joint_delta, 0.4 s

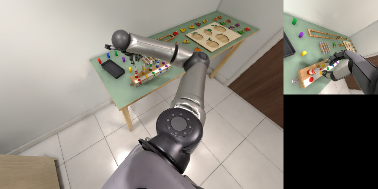R joints 76 79 115 115 -125 -114 102, 430 -378 169, -2 -1 -100, 21 -98 0, 24, tips 13 21 104, 20 58 105, 6 58 105, -8 34 55. Torso joints 682. Base. Head -48 58. Camera 96 -53 580, 35 -39 -85, -75 -66 0

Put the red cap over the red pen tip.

R500493499496497497500499t500500500i500501500m500500500r500500500 B512507500 E500500
